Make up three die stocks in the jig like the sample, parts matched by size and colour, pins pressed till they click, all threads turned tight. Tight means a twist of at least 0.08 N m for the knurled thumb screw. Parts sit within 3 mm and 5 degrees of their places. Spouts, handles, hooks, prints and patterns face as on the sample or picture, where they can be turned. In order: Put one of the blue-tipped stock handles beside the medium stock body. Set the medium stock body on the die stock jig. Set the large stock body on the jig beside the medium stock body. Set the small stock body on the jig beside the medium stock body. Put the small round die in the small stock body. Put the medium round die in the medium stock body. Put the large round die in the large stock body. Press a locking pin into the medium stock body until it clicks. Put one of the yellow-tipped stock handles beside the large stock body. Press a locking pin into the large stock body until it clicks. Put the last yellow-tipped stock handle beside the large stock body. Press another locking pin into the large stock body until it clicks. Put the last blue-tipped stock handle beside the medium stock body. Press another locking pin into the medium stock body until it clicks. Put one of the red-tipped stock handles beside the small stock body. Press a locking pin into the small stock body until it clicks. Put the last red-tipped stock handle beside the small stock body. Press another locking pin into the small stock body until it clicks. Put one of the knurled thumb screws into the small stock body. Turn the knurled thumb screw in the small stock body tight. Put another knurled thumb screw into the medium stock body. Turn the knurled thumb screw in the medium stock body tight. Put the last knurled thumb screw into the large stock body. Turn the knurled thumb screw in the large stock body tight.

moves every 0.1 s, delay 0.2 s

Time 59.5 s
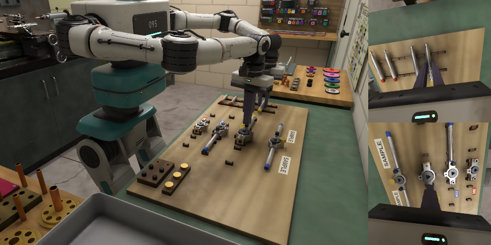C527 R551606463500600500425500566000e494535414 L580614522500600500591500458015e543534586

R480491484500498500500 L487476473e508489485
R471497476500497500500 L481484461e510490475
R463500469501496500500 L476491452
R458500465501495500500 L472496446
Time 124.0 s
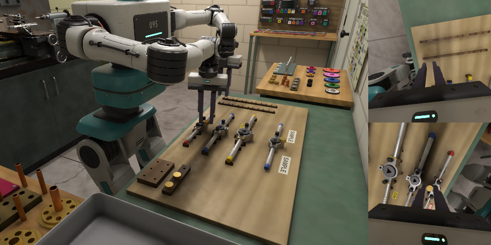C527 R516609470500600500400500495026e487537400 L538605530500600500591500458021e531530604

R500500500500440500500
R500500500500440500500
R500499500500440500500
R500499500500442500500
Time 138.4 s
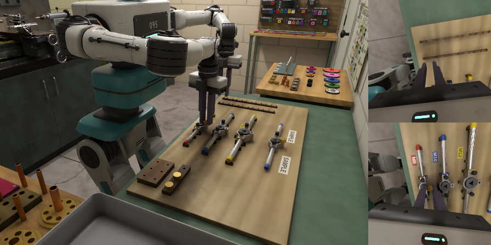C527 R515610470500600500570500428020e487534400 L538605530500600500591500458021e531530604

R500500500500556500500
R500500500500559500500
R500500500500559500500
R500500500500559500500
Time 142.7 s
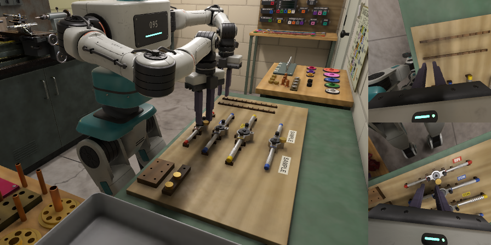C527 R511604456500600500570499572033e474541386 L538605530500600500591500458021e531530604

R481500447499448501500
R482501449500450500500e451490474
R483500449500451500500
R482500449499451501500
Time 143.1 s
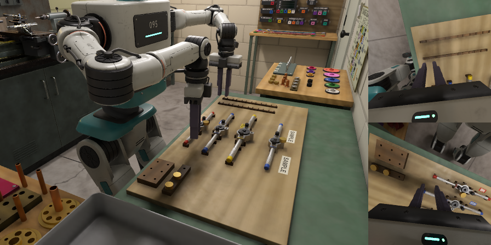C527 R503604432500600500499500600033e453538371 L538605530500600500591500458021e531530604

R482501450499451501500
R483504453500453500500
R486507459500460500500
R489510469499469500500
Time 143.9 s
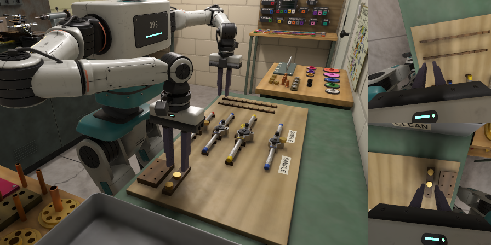C527 R492609398500600500410500543033e424537365 L538605530500600500591500458021e531530604

hold
R500501501500500500500
hold
R500500500
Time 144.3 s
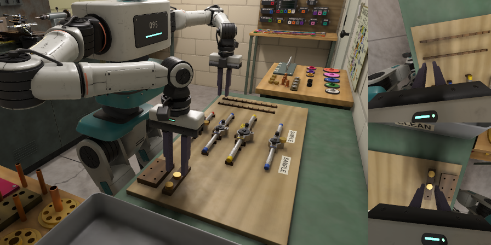C527 R492610398500600500409500542033e424537365 L538605530500600500591500458021e531530604

R500501500
R500505500
R500509500
R500509500
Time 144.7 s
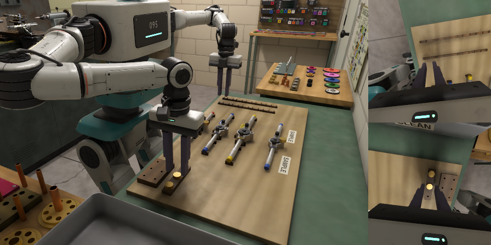C527 R492610398500600500409500542033e424537365 L538605530500600500591500458021e531530604

R500507500500500500479
R500504500
R500502500
hold
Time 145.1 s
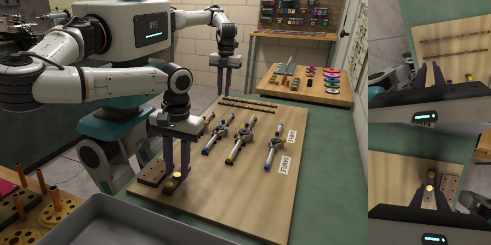C527 R491614398500600500409500542033e425538365 L538605530500600500591500458021e531530604

hold
hold
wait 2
R500492500
R501484501500499500500
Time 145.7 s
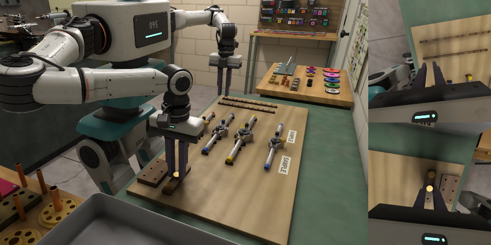C527 R491614398500600500409500542021e425538365 L538605530500600500591500458021e531530604

R503477505500494500500e504489499
R507474510500487500500
R514477520500476500500
R520484529500464500500
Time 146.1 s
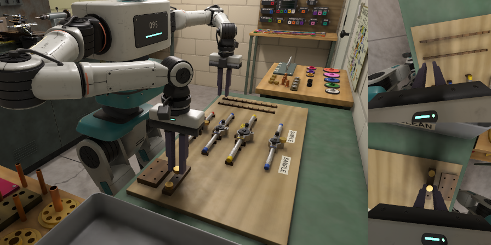C527 R493605400500600500406500533021e427535365 L538605530500600500591500458021e531530604

R526491537500454500500
R529496542500449500500
R530499544500446500500
R530500544500445500500e549499519
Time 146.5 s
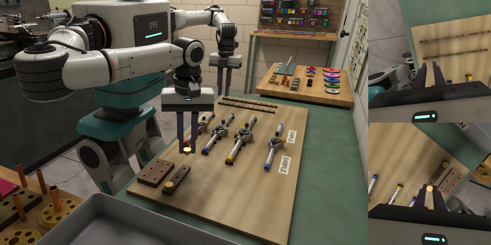C527 R502600413500600500402500479021e445534368 L538605530500600500591500458021e531530604

R530500544501446499500e548497524
R530501544501446499500
R530501543500446500500
R530499543500446499500
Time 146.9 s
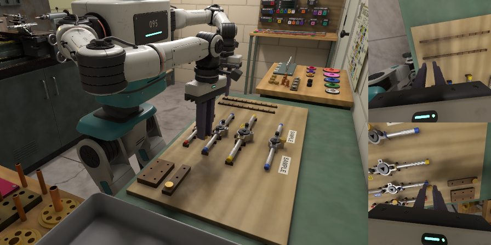C527 R514600433500600500449500414021e466534379 L538606530500600500591500458021e531530604

R529500543501447499500
R527501540501449499500
R522505533500458499500
R517508524500470499500
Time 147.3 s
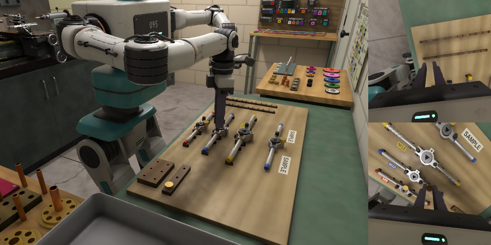C527 R527601452499600500527500404021e483534394 L538605530500600500591500458021e531530604

R510510514500482499500
R504509506500492499500
R501506501
R500504500
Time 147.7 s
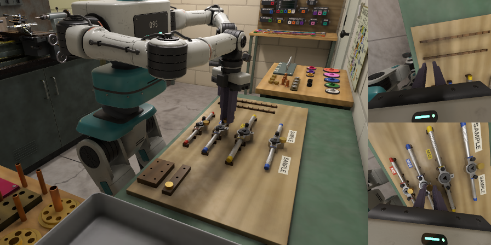C527 R533605461500600500562500422021e488536401 L538605530500600500591500458021e531530604

hold
hold
hold
R500501500
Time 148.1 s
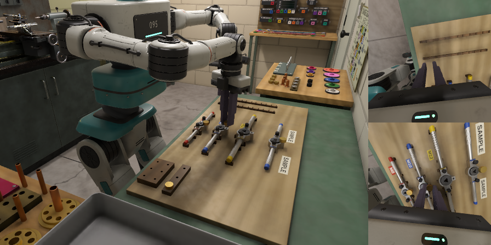C527 R533606461500600500562500422021e487536401 L538605530500600500591500458021e531530604

R500503500
R500506499
R500506500
R500505500
R500504500
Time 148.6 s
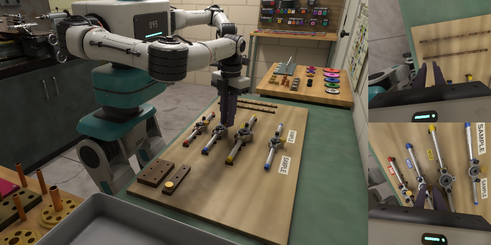C527 R533607461500600500562500422021e487537401 L538605530500600500591500458021e531530604

hold
hold
R500502500500517500500
R500502500500535500500
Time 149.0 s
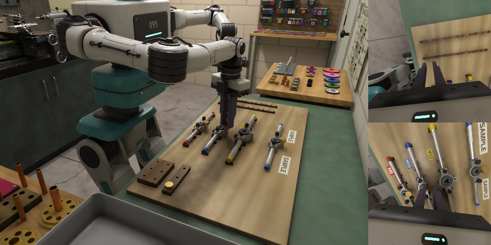C527 R533608461500600500562500422021e487538401 L538605530500600500591500458021e531530604

R500502500500547500500
R500502500500554500500
R500502500500556500500
R500501500500556500500
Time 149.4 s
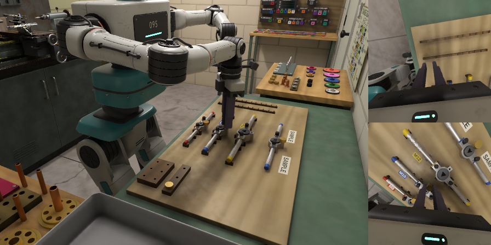C527 R533608461500600500503500400021e487539402 L538605530500600500591500458021e531530604

R500501500500556500500
R500501500500557500500
R500501500500557500500
R500501500500556500500
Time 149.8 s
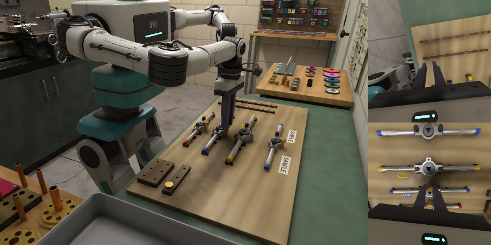C527 R533608461500600500420500440021e487540402 L538605530500600500591500458021e531530604

R500501500500555500500
R500501500500556500500
R500501500500556500500
R500501500500556500500
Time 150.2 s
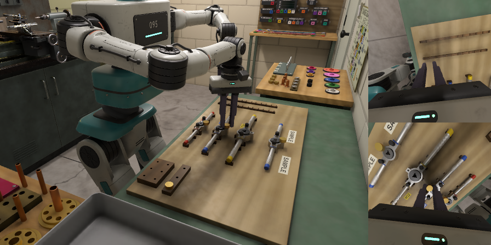C527 R533608461500600500400500509021e487542402 L538605530500600500591500458021e531530604

R500501500500556500500
R500501500500556500500
R500501500500555500500
R500501500500555500500
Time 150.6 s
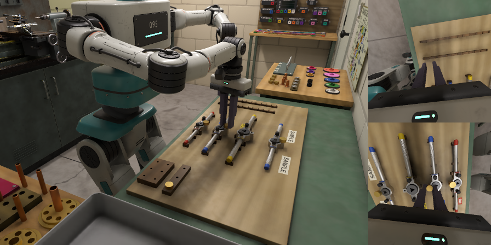C527 R533608461500600500449500586021e487544402 L538605530500600500591500458021e531530604

R500501500499556500500
R500501500499556500500
R500501500500556500500
R500501500500556500500
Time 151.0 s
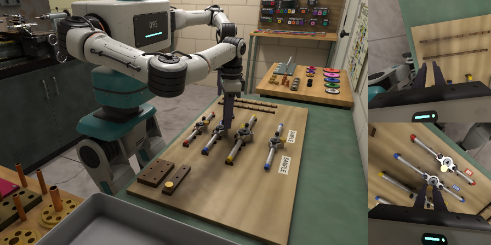C527 R533608461500600500519500598021e487546403 L538605530500600500591500458021e531530604

R500501500500556500500
R500501500500556500500e498511502
R500501500499556500500
R500501500499555500500
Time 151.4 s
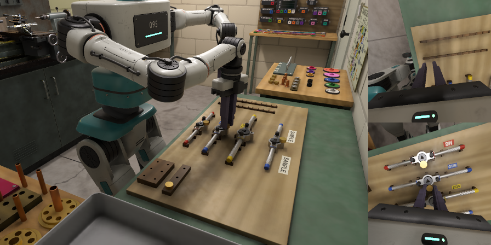C527 R533608461500600500586500551021e486550403 L538605530500600500591500458021e531530604

R500501500500550500500
R500501500500542500510
R500501500500528500506
R500501500500515500500
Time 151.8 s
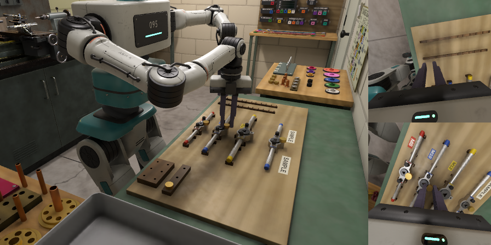C527 R533608461500600500597500474021e486553404 L538605530500600500591500458021e531530604

R500501500500506500500
R500500500500502500500
hold
hold
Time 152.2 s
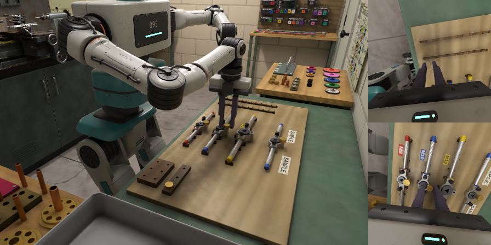C527 R533609461500600500594500465027e485554405 L538605530500600500591500458021e531530604

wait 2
R500500500500481500500
R500500500500461500500
R500500500500450500500
R500500499500444500500
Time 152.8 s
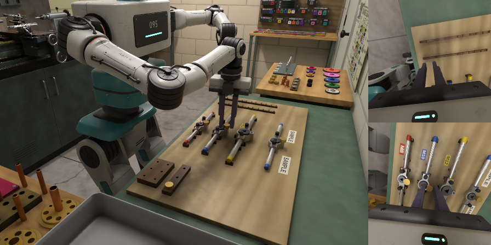C527 R533609461500600500599500484027e486553404 L538605530500600500591500458021e531530604

R500500500500441500500
R500500500500440500500
R500499500501440500500
R500500500500440500500
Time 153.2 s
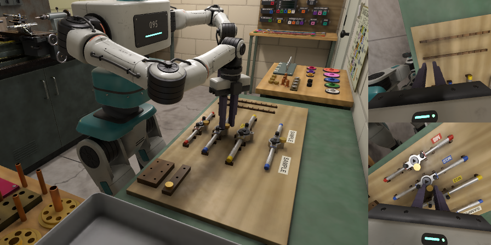C527 R533609461500600500570500572027e486549403 L538605530500600500591500458021e531530604

R500500500500440500500
R500500500500440501500
R501500500500441500500
R500500501500441500500
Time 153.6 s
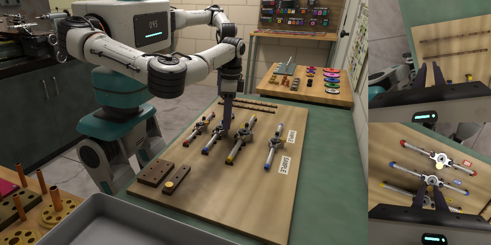C527 R533609461500600500487500599027e487545402 L538605530500600500591500458021e531530604

R499500500500440500500
R500500500501440500500
R500500500500440500500
R500500500500441500500
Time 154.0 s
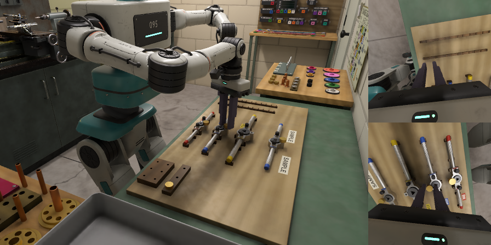C527 R533609461500600500414500552027e487542402 L538605530500600500591500458021e531530604

R500500500500441500500
R501500499500440500500
R500500500500440501500
R500500500500440501500
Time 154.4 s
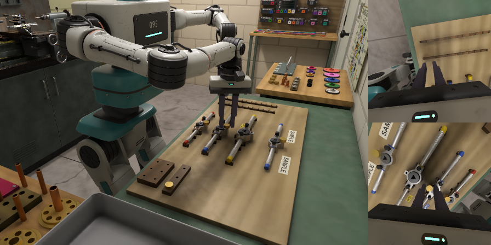C527 R533609461501600500403501476027e487540401 L538605530500600500591500458021e531530604

R500500500500440500500
R500500500500442500500
R500500500500447500500
R500500500500454500474
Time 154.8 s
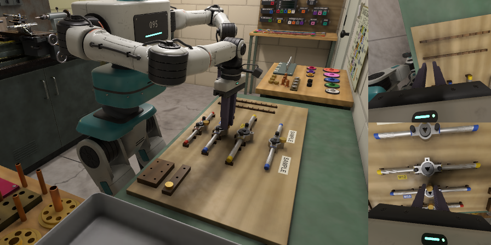C527 R533609461500600500458500409027e487538401 L538605530500600500591500458021e531530604

R500500500500469500500
R500500500500484500500
R500500500500494500500
hold
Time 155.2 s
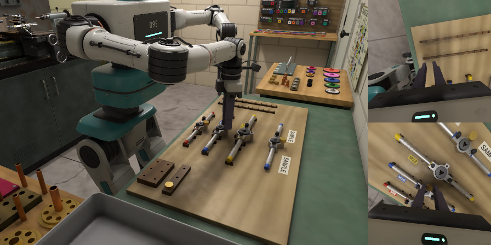C527 R533609461500600500515500401027e487538401 L538605530500600500591500458021e531530604

hold
hold
hold
hold
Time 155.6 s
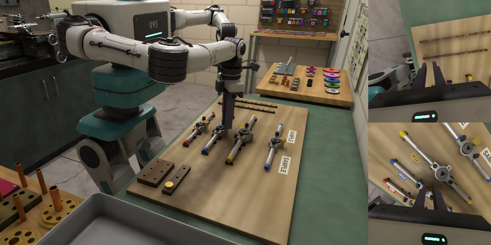C527 R533609461500600500518500402020e487538401 L538605530500600500591500458021e531530604

R500500500500519500500
R500500500500539500500
R500500500500550500500
R500500500500556500500
R500500500500559500500e499507500
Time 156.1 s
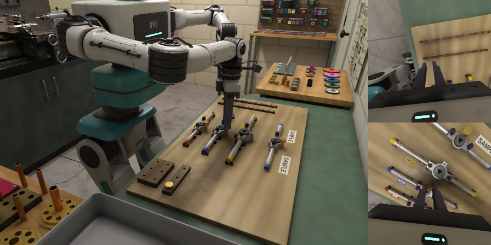C527 R533609461500600500470500405020e487538402 L538605530500600500591500458021e531530604

R500500500500560500500
R500500500500560500500
R500500500500560500500
R500500500500560500500
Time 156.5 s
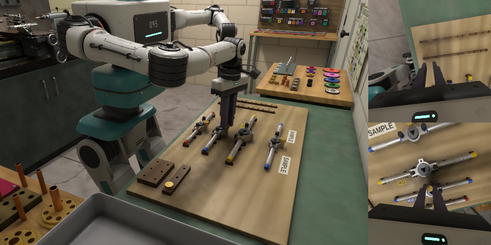C527 R533609461500600500407500464020e487541402 L538605530500600500591500458021e531530604

R500500500500559499500
R500500500500559499500
R500500499500560500500
R500500499500560500500
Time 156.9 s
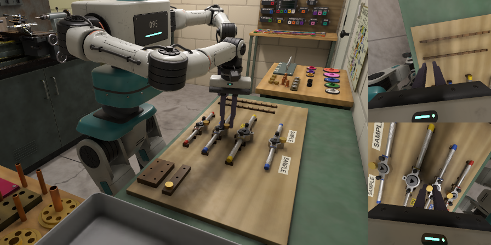C527 R533609461500600500408500540020e487543402 L538605530500600500591500458021e531530604

R500500500500560500500
R500499500500560500500
R500499500500560500500
R500499500499560500500
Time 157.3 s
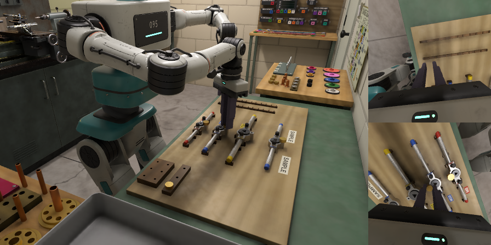C527 R533609461500600500486499599020e486545402 L538605530500600500591500458021e531530604

R500499500499559500500
R500499500500559500500e499512503
R500500500500560500500
R500499500500560500500
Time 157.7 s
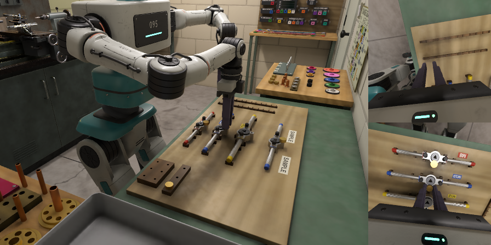C527 R533609461500600500560500580020e486549403 L538605530500600500591500458021e531530604

R500499500500559500500
R500499500500553500500
R500499500500545500510
R500499500500531500506
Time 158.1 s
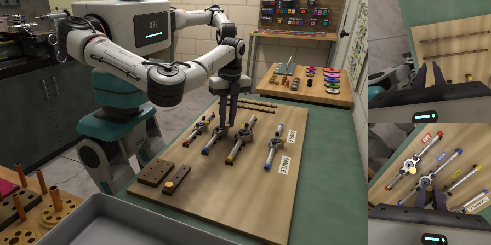C527 R533609461500600500600500496020e485553404 L538605530500600500591500458021e531530604

R500499500500516500500
R500499500500506500500
hold
hold
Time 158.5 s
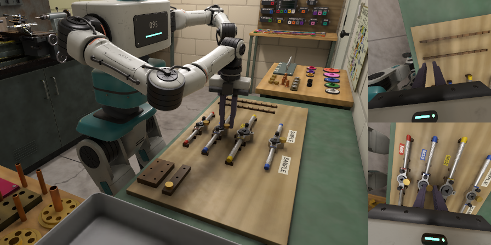C527 R533609461501600500594500466030e485554404 L538605530500600500591500458021e531530604

hold
hold
R500500500500481501500
R500500500500462501500
R500500500500450500500
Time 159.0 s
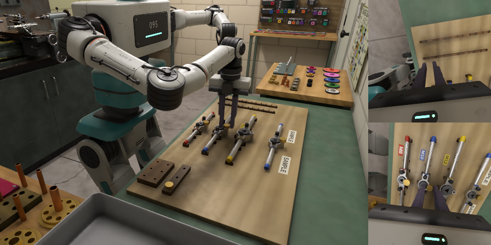C527 R533609461500600500597500476026e485554404 L538605530500600500591500458021e531530604

R500501499500444500500
R500500500500441500500
R500500500500440500500
R500500500501440500500
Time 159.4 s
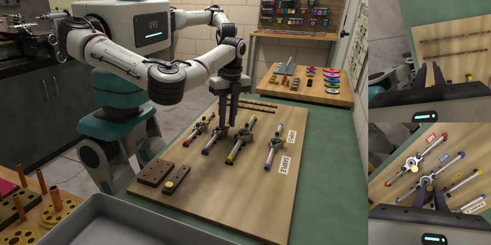C527 R533609461500600500584501554026e486550403 L538605530500600500591500458021e531530604

R500500500500440500500
R500499500500440500500
R500500501500440500500
R500500500501441500500
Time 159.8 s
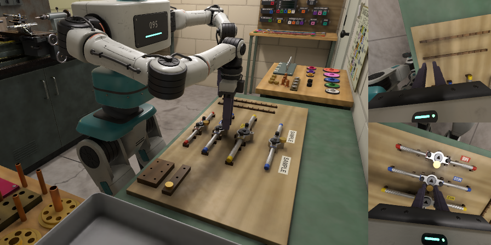C527 R533609461500600500509500600026e487546403 L538605530500600500591500458021e531530604

R500500500501441500500
R500500499500440500500
R500500500500440500500
R500500500500441500500
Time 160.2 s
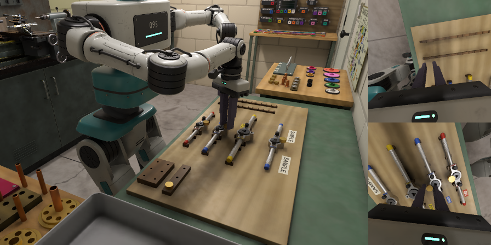C527 R533609461500600500421500561026e487543402 L538605530500600500591500458021e531530604

R500500500500441500500
R500500500500440500500
R500500500500440500500
R500500500500440500500
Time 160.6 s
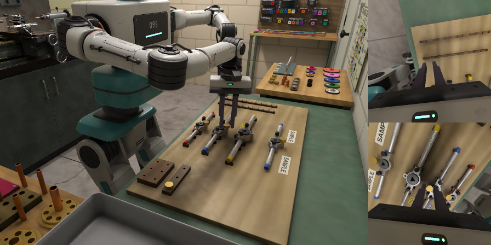C527 R533609461500600500401500487026e487541401 L538605530500600500591500458021e531530604

R500500500500440501500
R500500500500440501500
R500500500500442500500
R500500500500447500500
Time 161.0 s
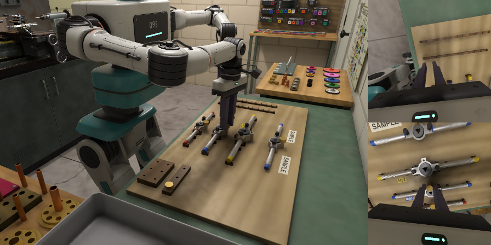C527 R533609461500600500449500414026e487539402 L538605530500600500591500458021e531530604

R500500500500454500474
R500500500500469500500
R500500500500484500500
R500500500500494500500
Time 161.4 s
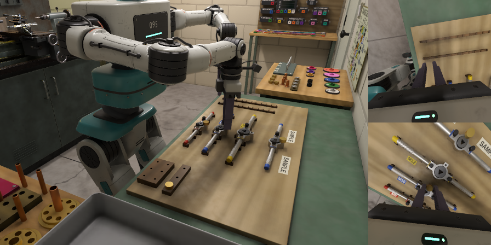C527 R533609461500600500512500401026e487538401 L538605530500600500591500458021e531530604

hold
hold
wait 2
R500500500500519500500
R500500500500539500500
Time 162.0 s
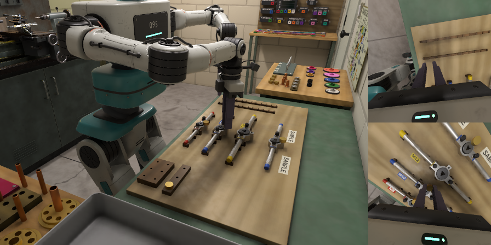C527 R533609461500600500518500402020e487538401 L538605530500600500591500458021e531530604

R500500500500550500500
R500500500500556500500
R500500500500559500500
R500500500500560500500
